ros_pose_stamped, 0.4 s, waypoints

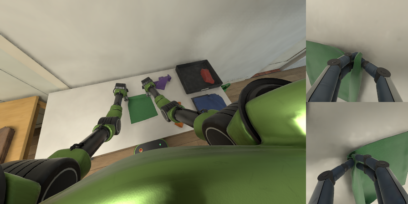R 609 -105 47, -23 0 -97, -97 6 23, 2, tips 0 -14 144, 12 5 145, -12 4 147. L 615 113 47, -23 0 -97, 97 5 -23, 0, tips 0 6 145, 12 -3 147, -12 -2 147. Base. Camera 95 -16 955, 42 -12 -90, -26 -97 0
right_pose: {position: {x: 0.6089, y: -0.1047, z: 0.0472}, orientation: {x: 0.682, y: -0.723, z: -0.079, w: 0.082}}
right_gripper: {position: 0.0019}
right_thumb: {thumb_x: 0.0000, thumb_y: -0.0145, thumb_z: 0.1440}
right_index: {index_x: 0.0115, index_y: 0.0046, index_z: 0.1452}
right_middle: {middle_x: -0.0115, middle_y: 0.0044, middle_z: 0.1468}
left_pose: {position: {x: 0.6151, y: 0.1133, z: 0.0473}, orientation: {x: -0.687, y: -0.718, z: 0.077, w: 0.083}}
left_gripper: {position: 0.0000}
left_thumb: {thumb_x: 0.0000, thumb_y: 0.0065, thumb_z: 0.1452}
left_index: {index_x: 0.0115, index_y: -0.0025, index_z: 0.1467}
left_middle: {middle_x: -0.0115, middle_y: -0.0025, middle_z: 0.1469}
base: {forward: 0.0000, left: 0.0000, turn_left: 0.000}

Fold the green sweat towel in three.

right_pose: {position: {x: 0.6204, y: -0.1054, z: 0.0373}, orientation: {x: 0.681, y: -0.723, z: -0.081, w: 0.083}}
right_gripper: {position: 0.0000}
right_thumb: {thumb_x: 0.0000, thumb_y: 0.0056, thumb_z: 0.1347}
right_index: {index_x: 0.0115, index_y: -0.0092, index_z: 0.1383}
right_middle: {middle_x: -0.0115, middle_y: -0.0138, middle_z: 0.1374}
left_pose: {position: {x: 0.6329, y: 0.1133, z: 0.0374}, orientation: {x: -0.687, y: -0.716, z: 0.084, w: 0.089}}
left_gripper: {position: 0.0002}
left_thumb: {thumb_x: 0.0000, thumb_y: -0.0174, thumb_z: 0.1316}
left_index: {index_x: 0.0115, index_y: 0.0159, index_z: 0.1368}
left_middle: {middle_x: -0.0115, middle_y: 0.0173, middle_z: 0.1370}
base: {forward: -0.0003, left: 0.0005, turn_left: 0.000}
